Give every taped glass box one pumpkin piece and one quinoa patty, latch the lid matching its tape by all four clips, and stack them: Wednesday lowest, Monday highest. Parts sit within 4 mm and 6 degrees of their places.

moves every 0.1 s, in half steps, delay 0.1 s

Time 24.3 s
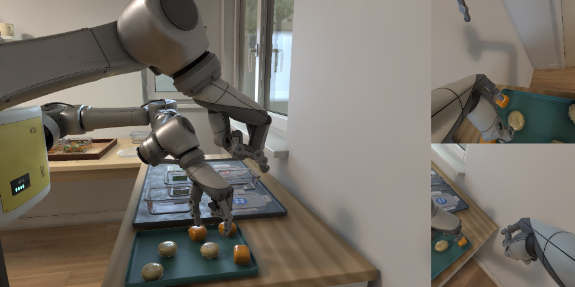C513 R508531349500600500593500538000t527585603i531614634m505543570r489540563e417510288 L498578390500600500416500554040t512488634i516410635m507453580r489457571e453525491

L498514503
L498534503
L498550503
L498554503
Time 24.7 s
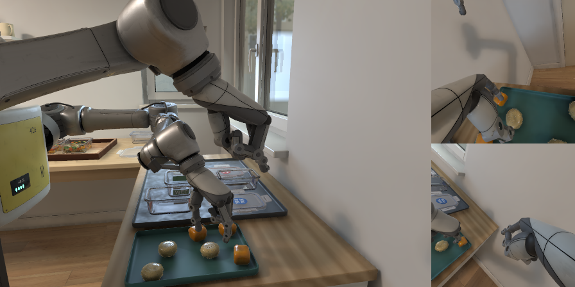C513 R508531349500600500593500538000t527585603i531614634m505543570r489540563e417510288 L498585391500600500416500554040t512488634i516410635m507453580r489457571e453529491

L496542502
L497524501t500499500i500502500
L497510501t501496500i500506500
L496504502t501493500i500509500
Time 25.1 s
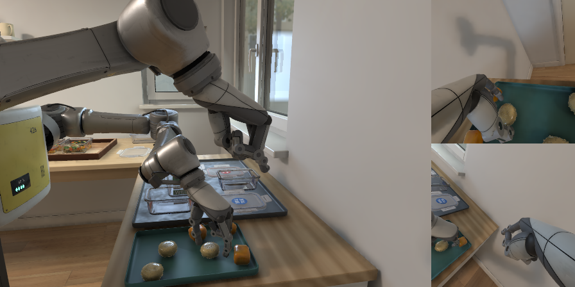C513 R508531349500600500593500538000t527585603i531614634m505543570r489540563e417510288 L498591390500600500416500554037t512487634i516413635m507453580r489457571e453534491

L498502503t502491500i500510500
Lt501492500i500510500
Lt501497500i500511500
Lt499501500i500502500m500500499r500500499
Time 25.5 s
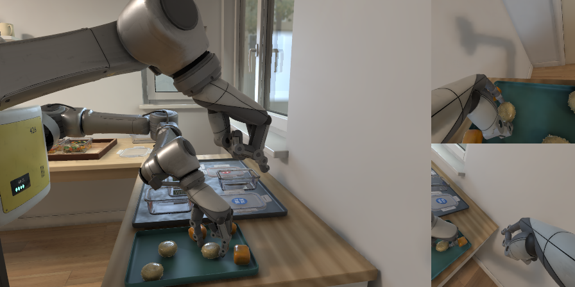C513 R508531349500600500593500538000t527585603i531614634m505543570r489540563e417510288 L498592391500600500416500554027t513481634i516421636m507453580r489457571e453534491

Lt500499500i501502499m500500497r500500497
Lt501492499i501506499m500500496
L496498502t501492499r500500497
L495498504t501493499i500506499m500500497r500500497
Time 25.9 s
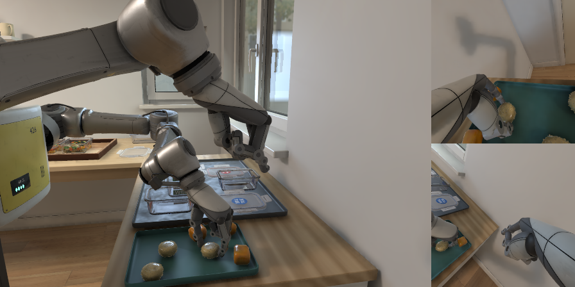C513 R508531349500600500593500538000t527585603i531614634m505543570r489540563e417510288 L498592391500600500416500554027t513481634i517423636m507453577r489457568e453534491

Lt500494500m500500497r500499497
Lt500495500
Lm500499498
hold
L497488501
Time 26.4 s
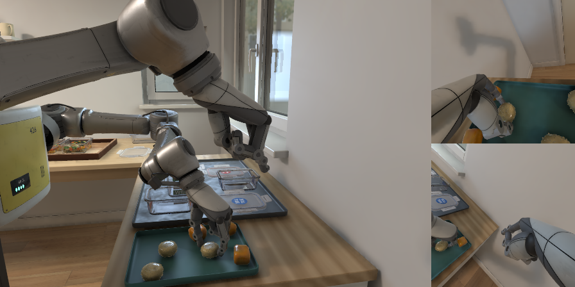C513 R508531349500600500593500538000t527585603i531614634m505543570r489540563e417510288 L497592391500600500416500554027t513481634i516423635m507452573r489456565e453534492

L499468502e501478498
Re505502503 L499450516e499464513
L505438538e496458533
L510440567498502499500e491464560
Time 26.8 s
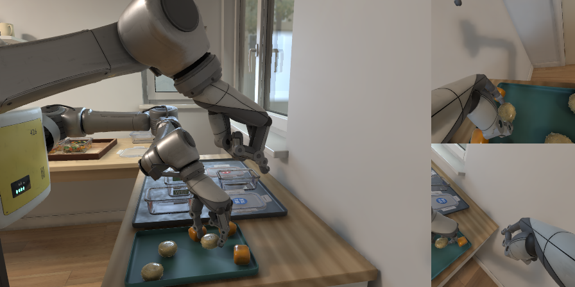C513 R508531348500600500593500538000t527585603i531614634m505543570r489540563e417510288 L498583394500600500415500553027t513481634i516423635m507452573r489456565e453527495

L513462593e486482576
L517478607500502500500e480486586
L517486609
L517488609500502500500t500494499r500499499
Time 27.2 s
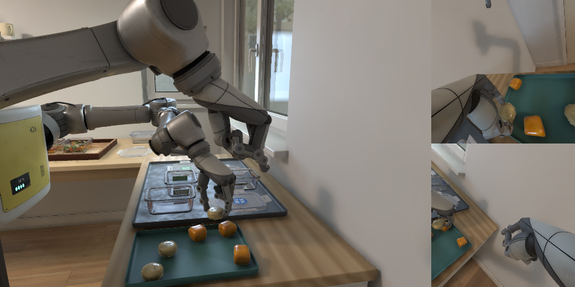C513 R508531349500600500593500538000t527585603i531614634m505543570r489540563e417510288 L502577416501600500416501555027t513481634i516423635m507452573r489456565e448524514

L517486609
L518488612502502501500
L518488612e463482569
L517490609499502502500
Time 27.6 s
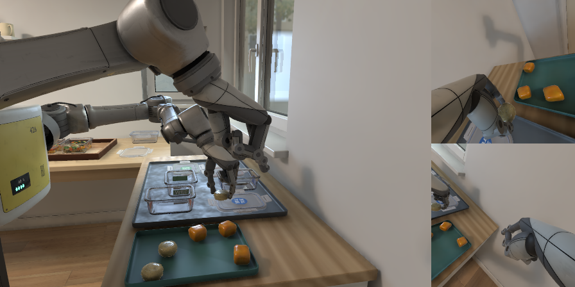C513 R508531349500600500593500538000t527585603i531614634m505543570r489540563e417510288 L506575439500600500417500556026t513480634i516423635m507452573r489455564e440522531

L517488609500502500500
L518488612500502500500
L519488610500502500500
L517490609502502501500
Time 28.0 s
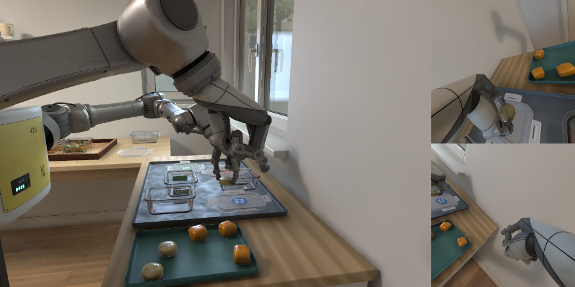C513 R507531349500600500593500538000t527585603i531614634m505543570r489540563e417510288 L510573463500600499418501557026t513480634i516423635m507452573r489455564e430520545

L517488609502502501500e465490537
L517490609500502500500e465488535
L517494609500502500500
L514496596t500495499
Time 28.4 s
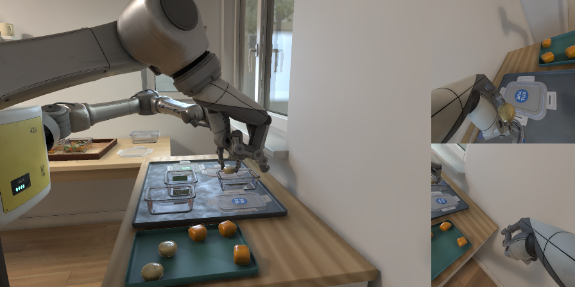C513 R507531349500600500593500538000t527585603i531614634m505543570r489540563e417510288 L514571486500600499419500559026t513480634i516423635m507452573r489455564e422518553

L509498569
L506498539
L502496515t500494499
Lt500494499
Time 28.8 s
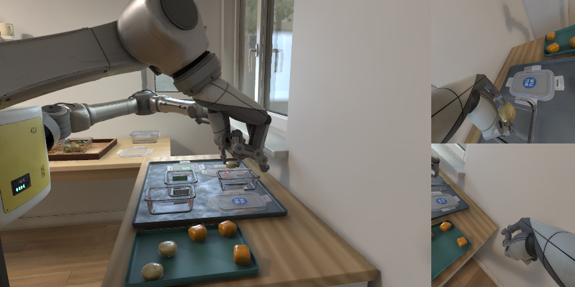C513 R508531349500600500593500538000t527585603i531614634m505543570r489540563e417510288 L516571496500600500419500559026t514480634i516423635m507452573r489455564e420518556

L497498501t500495499
Lt499495500
Lt499495500
Lt500494499
Lt500494499
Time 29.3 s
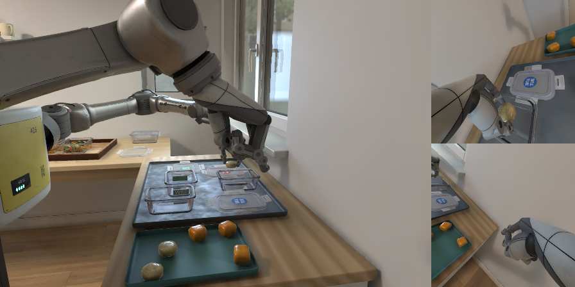C513 R508531349500600500593500538000t527585603i531614634m505543570r489540563e417510288 L516571496500600500419500559027t513481634i516423635m507452573r489455564e419518556

Lt499495499
L498496499t499495499
Lt499495499
L498498499t499494499
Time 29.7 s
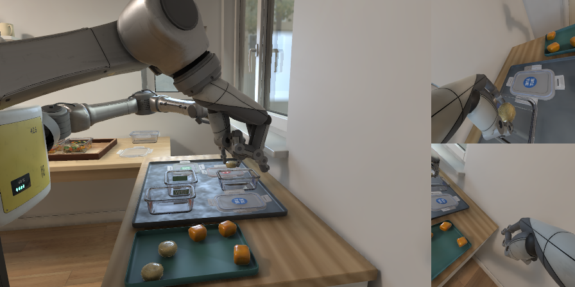C513 R508531349500600500593500538000t527585603i531614634m505543570r489540563e417510288 L516571496500600500419500559027t513481634i516423635m507452573r489455564e420518556

Lt499494500
Lt499494500
L497500501t499494499
L496514500500502500500t499495499
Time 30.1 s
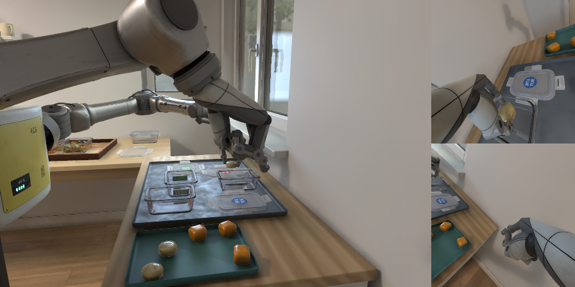C513 R508531349500600500593500538000t527585603i531614634m505543570r489540563e417510288 L516571496500600500419500559026t513480634i516423635m507452573r489455564e420518556

L496530500t499495499
L497552501t499495499
L497568501t499494499e509530496
L498566499t499494499
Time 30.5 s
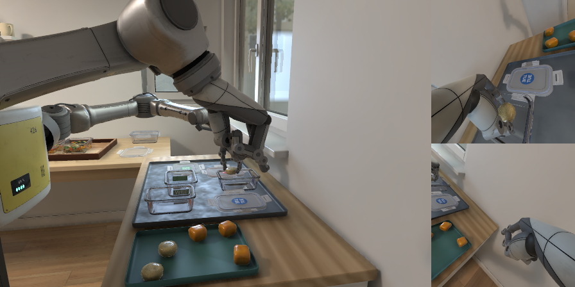C513 R508531349500600500593500538000t527585603i531614634m505543570r489540563e417510288 L516582496500600500420500560026t513481634i516423635m507452573r489455564e420523556

L498552499t499494499
L497532501t499495499
L497514501t499496500i500504500
L497506501t500499500i500501500
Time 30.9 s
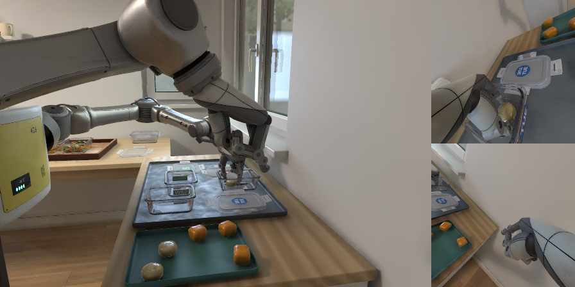C513 R508531349500600500593500538000t527585603i531614634m505543570r489540563e417510288 L516590496500600500420500560027t513481634i516423635m507452573r489455564e421527556

L497504501t500501500i500499500
hold
Lt500501500i500499500
Lt500501500i500499500
Lt499503500i500497500
Lt499504500i500493500m500500502r500501502
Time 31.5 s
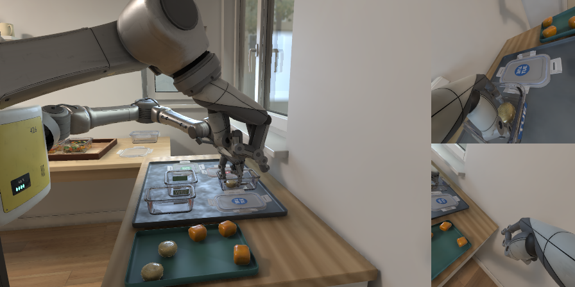C513 R508531349500600500593500538000t527585603i531614634m505543570r489540563e417510288 L516591496500600500420500560031t513483634i516420636m507452573r489455564e421527556

L497488501m500501505r500501504
L497470501t500501500m500501506r500501505
L498442499t500499500r500501504
L498418496m500500502
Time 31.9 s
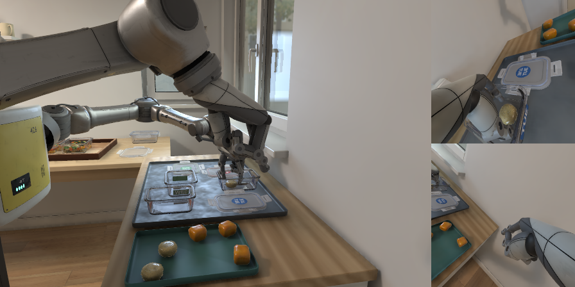C513 R508531349500600500593500538000t527585603i531614634m505543570r489540563e417510288 L516585496500600500420500560036t513486634i516414636m507453579r489456570e420525556

L490422475500504500500i500499500m500500501r500500502e506462490
L480448448500508500500
L474474423500510500500
L472492408500510500500
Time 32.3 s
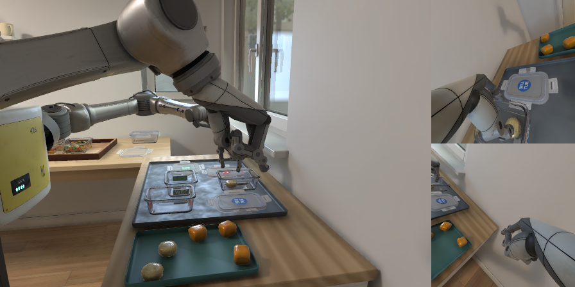C513 R507531349500600500593500538000t527585603i531614634m505543570r489540563e417510288 L513573486500600500423500563035t513485634i516414636m507453580r489456571e422519554

L469500401500512500500
L468502400500514500500e532500468
L465502401500514500500
L465502401500514500500
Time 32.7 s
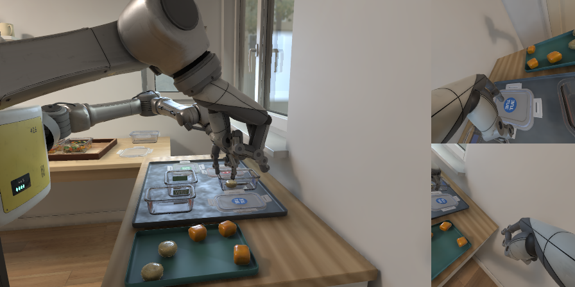C513 R508531349500600500593500538000t527585603i531614634m505543570r489540563e417510288 L506573465500600501429500570035t513485634i516414636m507453580r489456571e428519547

L468502400497514501500
L468502400497512501500
L468504400500512500500e541506445
L466504402500514500500e538500441
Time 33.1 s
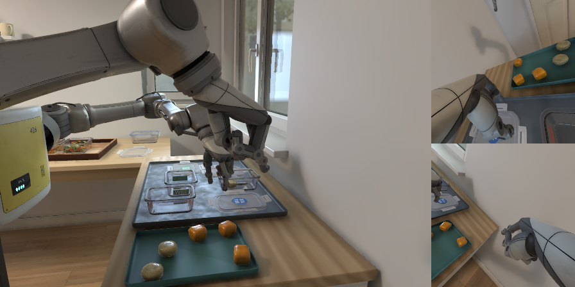C513 R508531349500600500593500538000t527585603i531614634m505543570r489540563e417510288 L500574443500600501436499577035t513485634i516414636m507453580r489456571e436520537

R497498501 L466502402498514499500
L466502402498512499500
L468500403498512499500
L467502405500514500500
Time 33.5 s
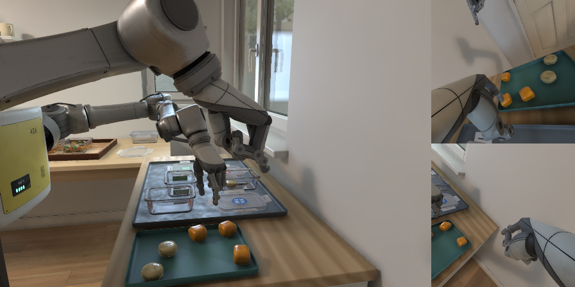C513 R508531348500600500593500538000t527585603i531614634m505543570r489540563e417510288 L493575421500600500444500583035t513485634i516414636m507453580r489456571e444521524

L472502419500512500500
L479502442498508499500
L487500468
hold
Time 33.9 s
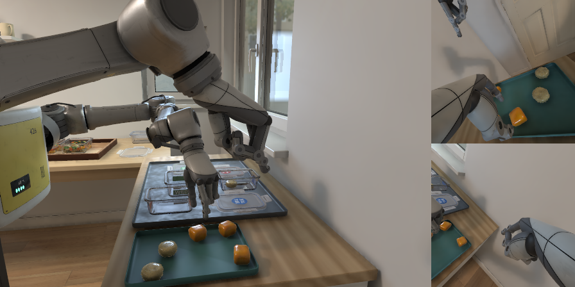C513 R508531348500600500593500538000t527585603i531614634m505543570r489540563e417510288 L489576408500600501449500586035t513485634i516414636m507453580r489456571e448522514

hold
L497498501
hold
hold
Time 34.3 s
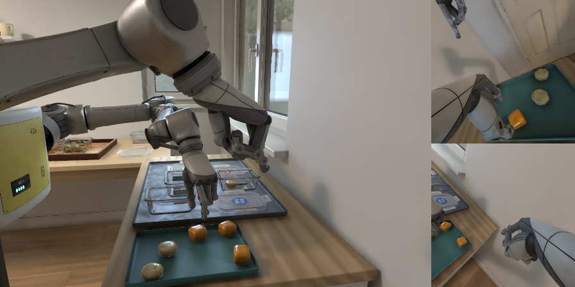C513 R508531349500600500593500538000t527585603i531614634m505543570r489540563e417510288 L489576407500600500449500586035t513485634i516414636m507453580r489456571e448523514

hold
hold
L498498503
L499498506
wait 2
